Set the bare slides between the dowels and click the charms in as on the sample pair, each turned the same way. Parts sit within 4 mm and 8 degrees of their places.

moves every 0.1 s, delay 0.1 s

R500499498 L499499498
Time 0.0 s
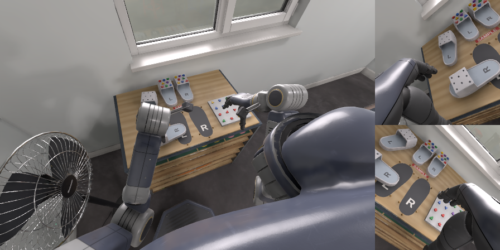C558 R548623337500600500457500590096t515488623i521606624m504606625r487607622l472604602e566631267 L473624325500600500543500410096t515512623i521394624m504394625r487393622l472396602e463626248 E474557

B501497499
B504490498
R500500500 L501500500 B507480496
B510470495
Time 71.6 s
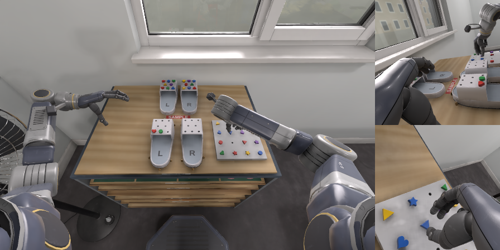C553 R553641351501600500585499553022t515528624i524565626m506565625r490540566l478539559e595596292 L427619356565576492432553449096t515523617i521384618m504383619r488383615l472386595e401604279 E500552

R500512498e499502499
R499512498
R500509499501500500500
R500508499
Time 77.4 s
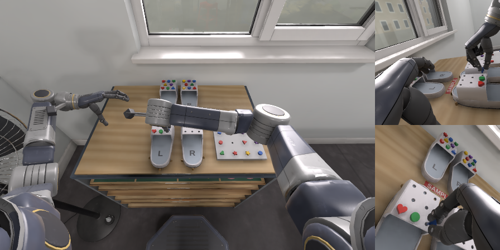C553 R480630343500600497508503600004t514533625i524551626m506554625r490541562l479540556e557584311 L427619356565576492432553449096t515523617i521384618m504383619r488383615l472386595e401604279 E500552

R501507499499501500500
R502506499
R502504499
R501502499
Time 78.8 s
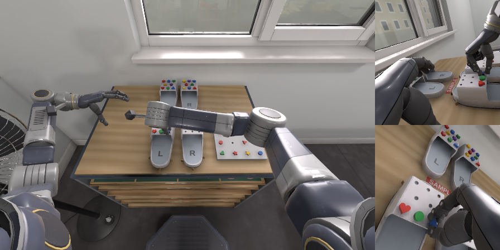C553 R480634343500600495510505599010t514531625i524553627m506557625r490541562l479540556e556587310 L427619356565576492432553449096t515523617i521384618m504383619r488383615l472386595e401604279 E500552

Rt501498500i500518499m500506500l500499502
Ri500507499r500500502l501499502
Rt500502499i500501500l500500501
Rr500500501l500500501
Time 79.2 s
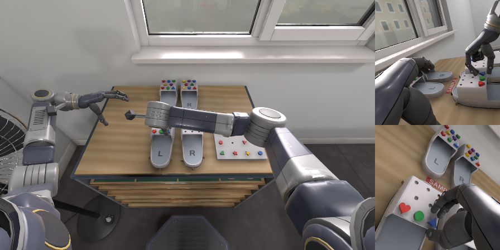C553 R480634343500600495510505599026t515527625i524569626m506566625r490541564l478539558e556587311 L427619356565576492432553449096t515523617i521384618m504383619r488383615l472386595e401604279 E500552

Ri500498500r500499501l500500501
Ri500499500
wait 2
R501500498504505500500
R502501498506509500500e493498501
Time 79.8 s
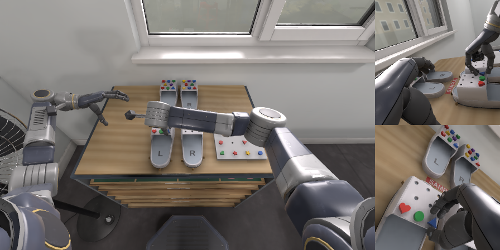C553 R480634343500600495510505599022t515529624i524566625m506566625r490540566l478539560e556587311 L427619356565576492432553449096t515523617i521384618m504383619r488383615l472386595e401604279 E500552

R501501498504507500500
R501500499
hold
hold
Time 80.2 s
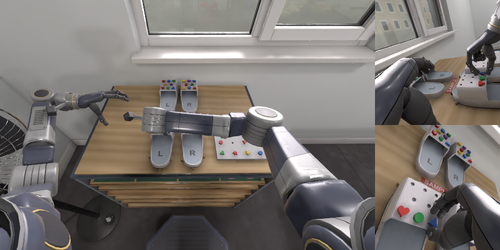C553 R480634343500600501519499598022t515529624i524566625m506566625r490540566l478539560e554586311 L427619356565576492432553449096t515523617i521384618m504383619r488383615l472386595e401604279 E500552

Rt500503500i500496500m500496500
Rt500504500i500495500m500495500
Ri500495500m500495500
Rt500503501i500494500m500495500
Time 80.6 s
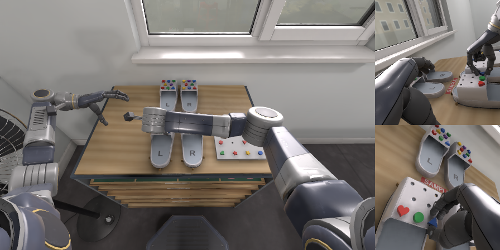C553 R480634343500600501519499598016t515531624i524562626m506562625r490540566l478539560e554586311 L427619356565576492432553449096t515523617i521384618m504383619r488383615l472386595e401604279 E500552

Rt500503500i500495500m500495500
Rt500504500i500494500m500494500
Rt500506500i500494500m500494500
Rt500501500i500494500m500494500
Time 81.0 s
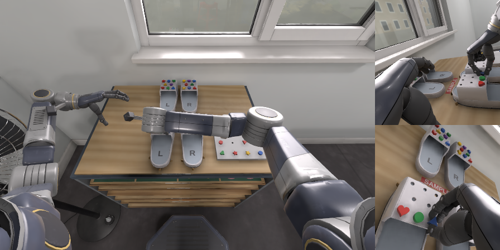C553 R480634343500600501519499598008t515534625i524556626m506556626r490540566l478539560e554586311 L427619356565576492432553449096t515523617i521384618m504383619r488383615l472386595e401604279 E500552

Rt500503499i499498499m500499499
Rt501504498i499498498m500499498r500501498l501500498
R501500499501499500500
R501499499501496500500i500499499r500500497l501500497
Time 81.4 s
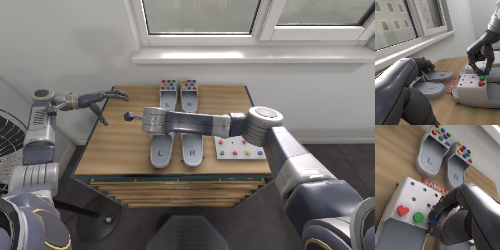C553 R480634343500600501519499598006t515534625i524555626m506555625r490540565l479539559e554586311 L427619356565576492432553449096t515523617i521384618m504383619r488383615l472386595e401604279 E500552

R501499499500493500500t500504499r500500498
R501498499500491500500
R501498499500491501500
R501499499500491501500
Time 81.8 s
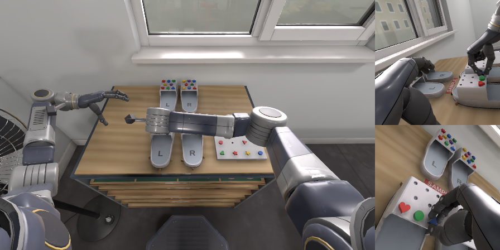C553 R480634343500600502508498600006t515535624i524555625m507555625r490540563l479539557e556586311 L427619356565576492432553449096t515523617i521384618m504383619r488383615l472386595e401604279 E500552

R501499499500491500500
R501499499500494500500
hold
hold
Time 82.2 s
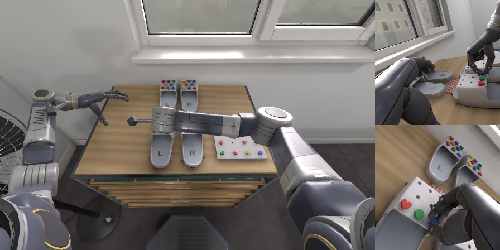C553 R480634343500600501498499600006t515535624i524555625m507555625r490540563l479539557e560586311 L427619356565576492432553449096t515523617i521384618m504383619r488383615l472386595e401604279 E500552

Rt500503500m500499500
Rt500501500i500499500
Rt500499500i500501500m500501500
Rt500498500i500502500m500502500
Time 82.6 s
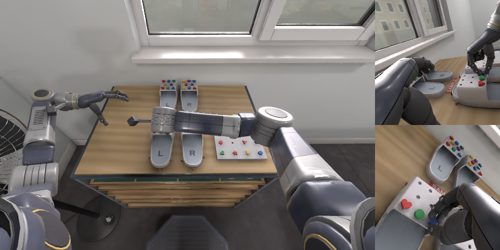C553 R480634343499600501498499600006t515534625i524555626m507556626r490540563l479539557e560586310 L427619356565576492432553449096t515523617i521384618m504383619r488383615l472386595e401604279 E500552

Rt500497500i500504500m500504500
Rt500495500i500505500m500505500
Ri500510500m500510500r500500502l500500501
Ri499507500m500507500l500500502
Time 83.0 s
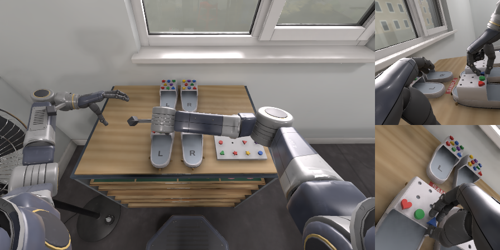C553 R480634343499600501498499600015t515530625i524560625m507560625r490540563l479539557e560586310 L427619356565576492432553449096t515523617i521384618m504383619r488383615l472386595e401604279 E500552

Rm500504500r500500502
Rr500500502l500500502
Ri500499500
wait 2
R501493499
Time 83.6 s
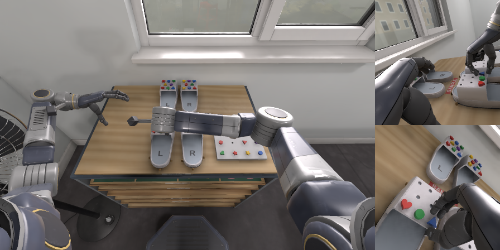C553 R480634343499600501498499600022t515528625i524565626m507566625r490540566l479539559e560586310 L427619356565576492432553449096t515523617i521384618m504383619r488383615l472386595e401604279 E500552

R501487501
R501490510500501500500
R500497518500502500500
R500506513e496498501
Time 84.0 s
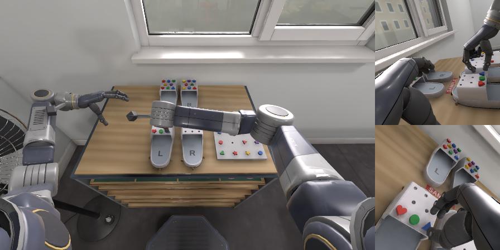C553 R480630346500600501499499600022t515528625i524565626m507566625r490540566l479539559e560585311 L427619356565576492432553449096t515523617i521384618m504383619r488383615l472386595e401604279 E500552

R500512504
R501513499
R502517498
hold
